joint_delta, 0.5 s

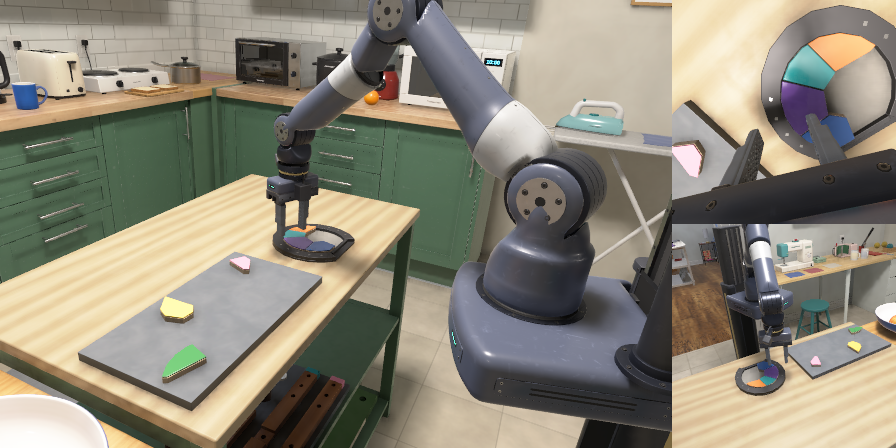R joints 32 56 72 1 51 6, 513 -281 865, 1 0 -100, -62 -79 -1, 50. Torso joints 540. Base. Camera 280 688 1306, 12 -91 -40, -99 -16 6

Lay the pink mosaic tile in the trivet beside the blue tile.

R394501484496515591500
